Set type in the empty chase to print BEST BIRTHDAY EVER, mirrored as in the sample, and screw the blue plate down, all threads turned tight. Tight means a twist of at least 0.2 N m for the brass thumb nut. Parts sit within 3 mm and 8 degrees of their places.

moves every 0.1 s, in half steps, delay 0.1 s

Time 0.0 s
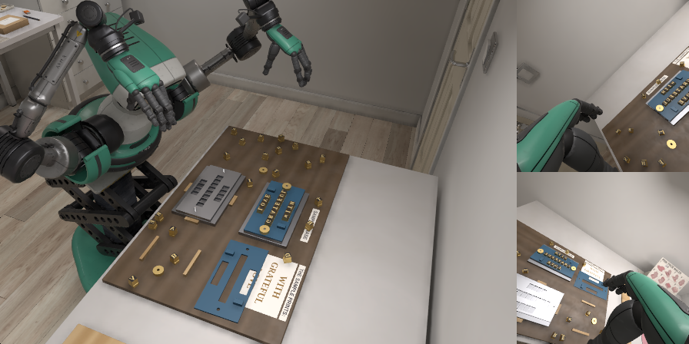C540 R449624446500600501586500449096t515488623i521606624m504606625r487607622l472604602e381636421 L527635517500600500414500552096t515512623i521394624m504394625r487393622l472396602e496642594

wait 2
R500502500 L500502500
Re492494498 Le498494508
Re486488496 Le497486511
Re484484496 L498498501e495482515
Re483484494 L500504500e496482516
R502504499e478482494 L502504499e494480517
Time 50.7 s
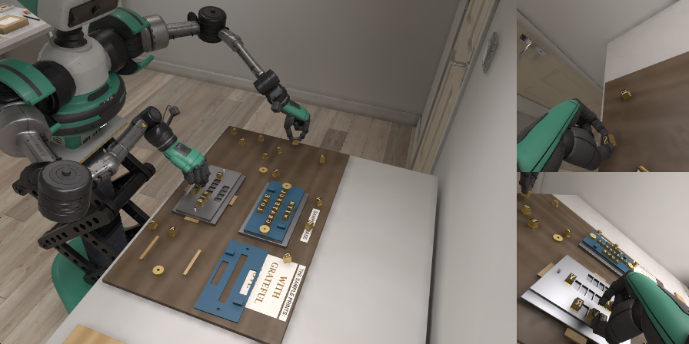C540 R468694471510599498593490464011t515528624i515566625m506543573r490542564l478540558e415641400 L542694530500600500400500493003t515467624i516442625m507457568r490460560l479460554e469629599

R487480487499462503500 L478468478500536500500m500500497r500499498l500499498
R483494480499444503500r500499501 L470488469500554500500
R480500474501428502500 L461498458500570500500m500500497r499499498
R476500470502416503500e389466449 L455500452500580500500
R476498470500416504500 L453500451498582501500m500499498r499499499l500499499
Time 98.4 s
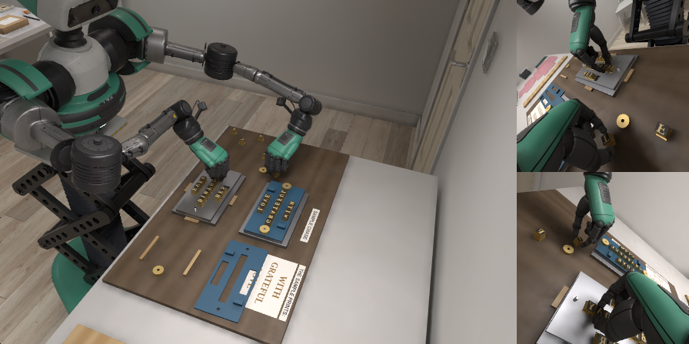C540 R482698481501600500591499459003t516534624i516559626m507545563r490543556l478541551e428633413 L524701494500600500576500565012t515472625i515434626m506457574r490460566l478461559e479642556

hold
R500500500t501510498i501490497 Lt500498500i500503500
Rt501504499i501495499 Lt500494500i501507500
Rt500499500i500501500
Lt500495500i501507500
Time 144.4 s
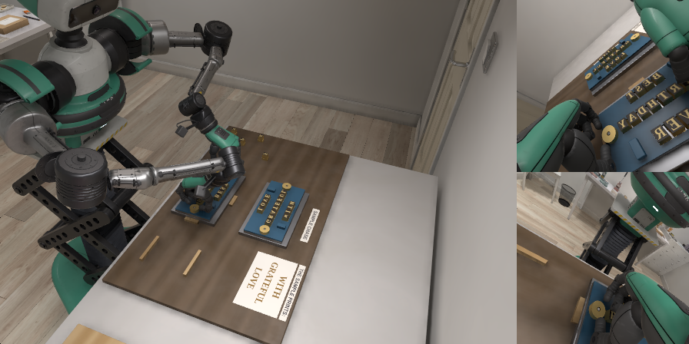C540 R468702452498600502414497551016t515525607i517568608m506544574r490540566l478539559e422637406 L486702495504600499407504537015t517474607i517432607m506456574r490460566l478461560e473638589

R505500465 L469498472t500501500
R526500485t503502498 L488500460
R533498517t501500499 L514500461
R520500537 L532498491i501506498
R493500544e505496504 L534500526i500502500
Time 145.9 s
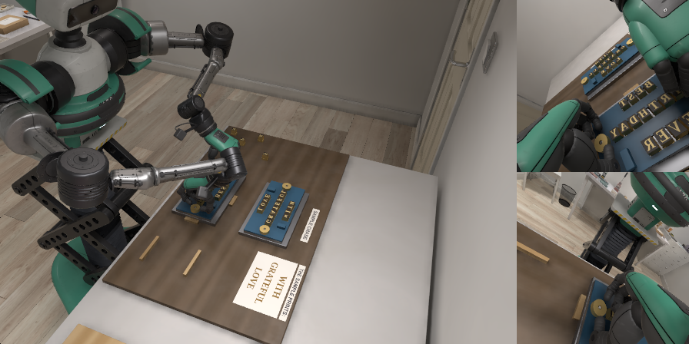C540 R469702453498600502414497551017t517524607i517568608m506544574r490540566l478539559e423637407 L486702492503600498407504538018t523477607i517433608m506456574r490460566l478461560e475638585

R481500465t501503499 L468500509t495497499
R506502464t504504498i500501500e498494497 L467500475t498499500
R529498485t503504498 L487498459t499500500
R533498517t501501500 L513498460t501500500e515496466
R519498535i500498500 L530498492i501505498
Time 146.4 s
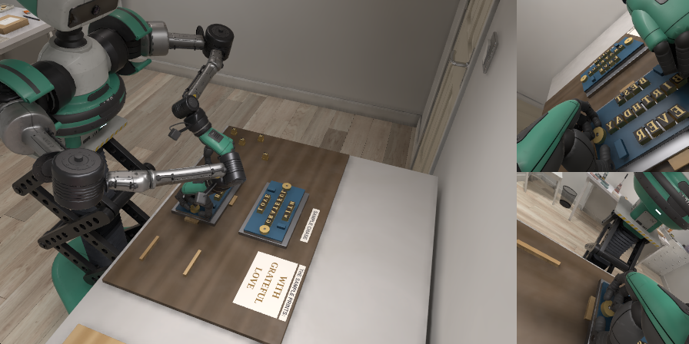C540 R470702447497600502414496551016t518527606i518571608m506544574r490540566l478539559e421637405 L482702490504600498407504537016t516474606i517430608m506456574r490460566l478461560e475639585

R497498539 L526498529t501500500i500501500
R485500525i500495499 L514502540
R487500510 L510502529
Rt499500500i500500499 Lt497498499
Ri500501500 Lt499499500
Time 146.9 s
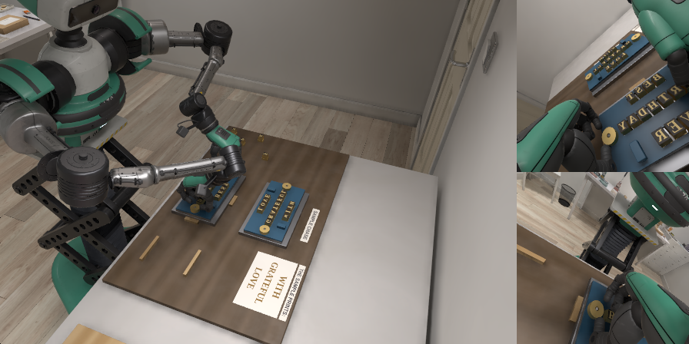C540 R469702453498600502414497551015t517525607i517567608m506544574r490540566l478539559e423637406 L487702495504600498407504537016t517474607i517432608m506456574r490460566l478461560e473637589

Rt500501499
hold
R498500501500498500500t500498499i499503500 L497498499500498500500t500503500i499497500
R498500497500488500500t500497499 L496498498500486500500
R498498492500478500500 L494500494500476500500
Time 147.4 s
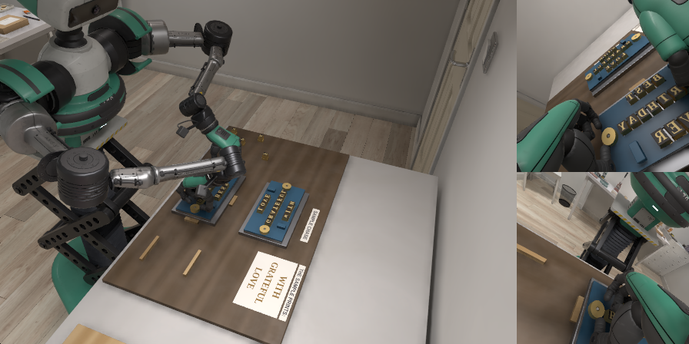C540 R469702453497600502413497549017t517524606i517570608m506544574r490540566l478539559e423637406 L487702495504600499407504536017t516475607i517431608m506456574r490460566l478461560e474638589

R501498490500474500500i500501500 L491500493500470500500i500499500
R501500490500472500500t500500501 L490500492500468500500e514508457
R499500491500472500500 L490500492500468500500
R499498491500474500500 L491498493500470500500
R499498494500484500500 L494498497500482500500
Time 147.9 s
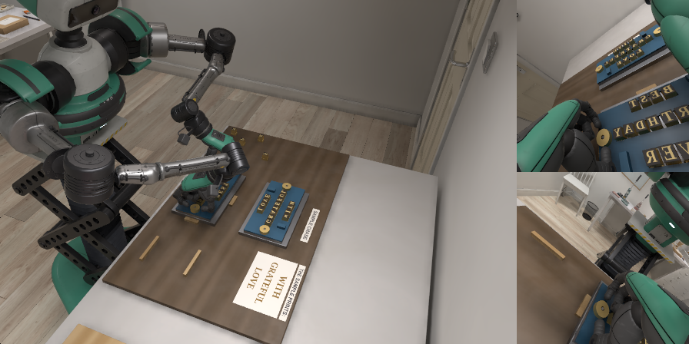C540 R469702451497600502404496527020t517522607i517571608m506544574r490540566l478539559e425637409 L485702493504600499400504509020t516477607i517429608m506456574r490460566l478461560e477640579

hold
L500500500
hold
Rt500503500i500497500 Lt501497500i501503500
R500500500t501505500i501495500 Lt501495500i501505500
Li501505500
Ri501495500 Li500505500
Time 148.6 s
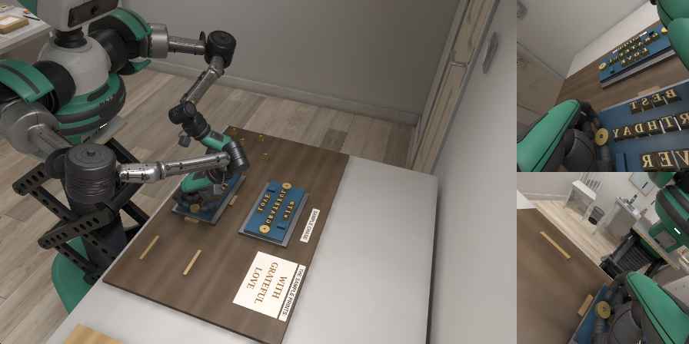C540 R469702450497600502403496522016t517525607i517569608m506544574r490540566l478539559e426637410 L484702492504600499400504503016t517475607i517431608m506456574r490460566l478461560e477641576

Rt500502500i500495500 Li499500500
Rt500497500i500498500 Lt500503499i500501499
Rt500503498i501495498m500500499r500500499l501500499 Lt500496497i501508496m500500499r500500499l501500499
Rt501511495i502489494m500500497r500500497l501500497 Lt501488494i503515492m500500497r500500497l501500497
Rt501517493i503484491 Lt502482493i504519490
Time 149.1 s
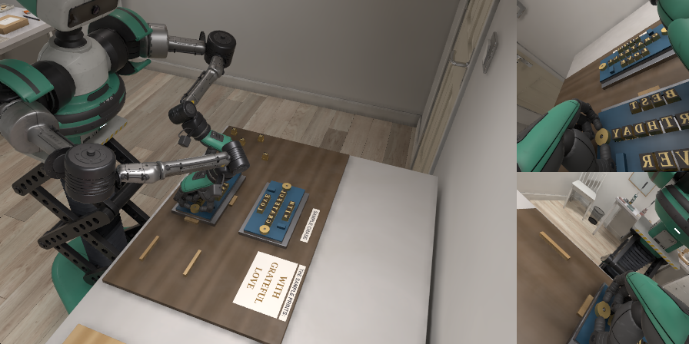C540 R469702450497600502403496522012t517527606i518564608m506544574r490540565l479539559e426637410 L484702492504600499400504503012t517472605i518435607m506456573r490460566l479461559e477641576

Ri503484491m500500497r500500497 Lm500500497r500500497
Rt501514495i502485493m500500497r500500497l501501498 L497500499500502500500t501482493i503520490m500500497r500500497l501500498
R500500500500510500500t500509497i501489496m500500497l501501498e498494497 L499500498500514500500t501482492i502520489m500500497l501500498
R501500502500522500500i502489495m500500497r500500497l500501498 L499500498500526500500m500500497r500500497l500500498
R501500502500522500500t502511495i503487493m500500497r500500497l500500498 L499502498500526500500m500500497r500500497l500500498
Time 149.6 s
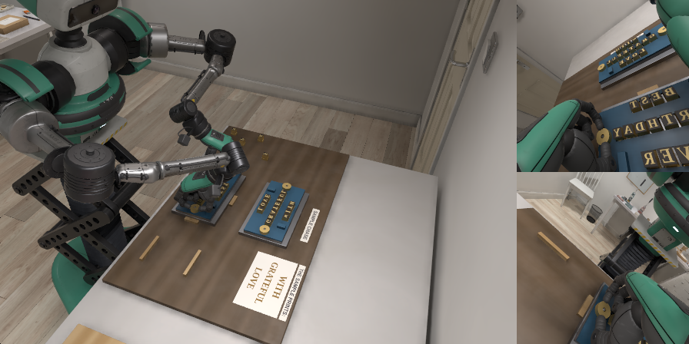C540 R469702450497600502404497527011t516528607i517564608m506544569r490540561l479540555e425636409 L484701493504600499401504509011t519471606i519435608m506456568r490460561l479460555e477641578

R501500502500514500500t503513494i503485492m500500497l500500498 L499502498500518500500
R501500502500510500500t503515493i502483491m500500497r500501497l500500498 L499502498500514500500m500500497r500499497l500499498
R500500500500510500500t503517492i502482490m500500497l500501498 L499502498500514500500
R500500500500510500500t503519490i504480488 L499502498500512500500
R500500500500512500500t504519490m500501498r499501499 L499502498500514500500t498482491m500499498r500499499l500499499
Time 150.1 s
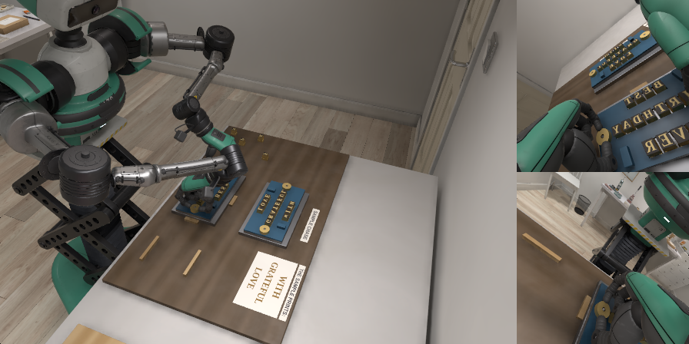C540 R469702451498600502408497539010t517528607i521564608m506544564r490541557l479541552e424637407 L485701493503600499403504525010t521471606i517435608m506456564r490459557l478460552e476639583

R501502497500518500500l500501499 L499502498500522500500
R500500500500526500500r499501499 L498502497500532500500e492486526
R501500502500530500500 L498502497500536500500i504520488r500499499l500499499
R501500502500528500500 L499502498500536500500
R500500500500520500500 L499502498500528500500
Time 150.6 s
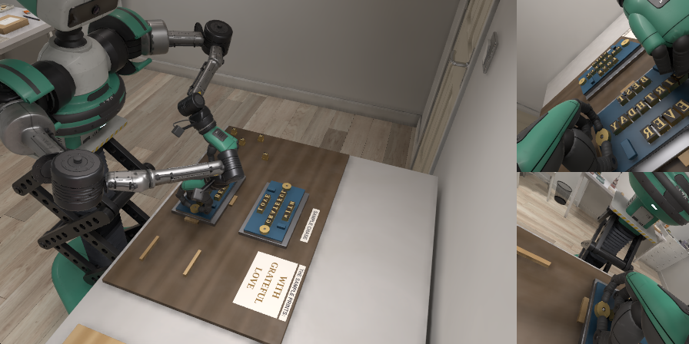C540 R469702450498600502417497556010t514529607i520563608m506545563r490542556l478542551e421637404 L485702492503600498412504547010t521470606i518436608m506455563r490458556l478458551e474637588

R500500500500514500500 L499502498500518500500
R500500500500512500500t508519490r500501500 L499502498500514500500
R500500500500510500500 L499502498500512500500
R500500500502510499500e494494494 L499502498500512500500
R500500500502510499500 L499502498500514500500
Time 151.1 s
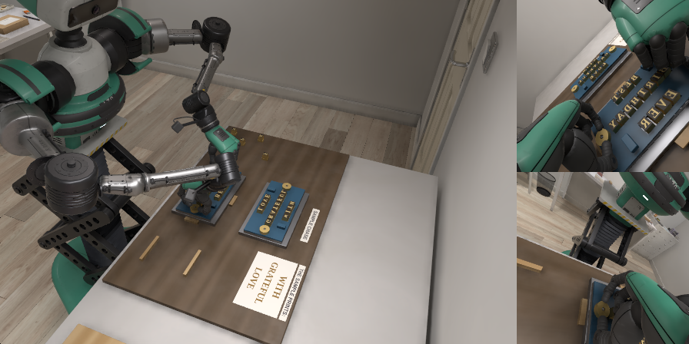C540 R469702450499600502424497565010t514529607i520563608m506545563r490543556l478542551e419638402 L485702492503600498420504559010t521470606i519436608m506455563r490458556l478458551e472636592

R499500498500512500500 L499502498500514500500t496483491r499499500
R499500498501512502500 L499502498500514500500
R499500498501510502500 L499502498500512500500
R500500500500510500500t509519489i501481489 L499502498500512500500
R500500500500510500500 L500502500500514500500
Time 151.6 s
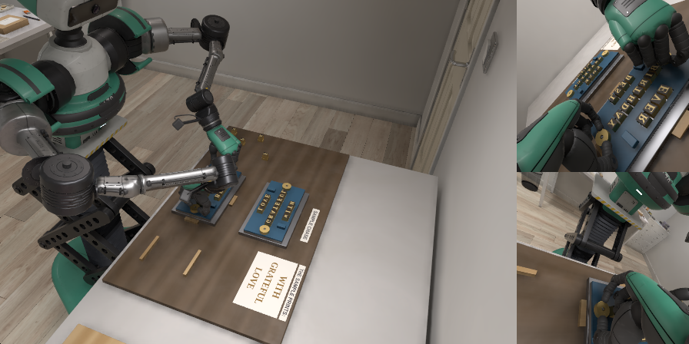C540 R469702450499600503431497572010t514529607i520563608m506545563r490543556l478542551e417637401 L485702492502600497426504568010t521470606i519436608m506455563r490457556l478458551e471635594

R499500498500512500500 L499502498500514500500
R497500499500512500500 L499502498500514500500
R497502499500512500500 L499502498500514500500
R498502501500510500500 L499502498500514500500
R500500500500500500500 L500500500500498500500
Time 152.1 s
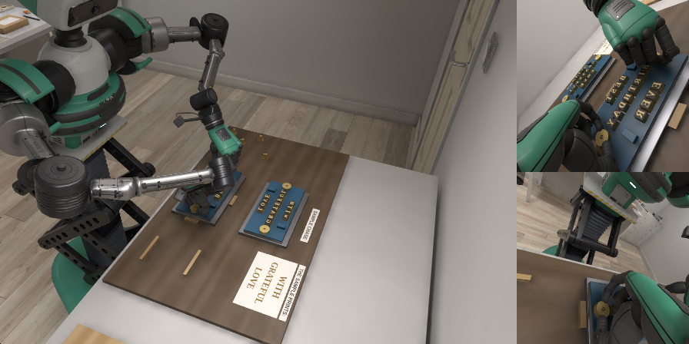C540 R469702450499600503438497578010t514529607i521563608m506545563r490543556l478542551e415637399 L485701492502600497434503575010t521470606i518436608m506455563r490457556l478458551e470634596

L500500500500494500500
R499500498500498500500t509519489
hold
hold
R499502498500512500500 Lt495483491
R498504497500524500500t510519489
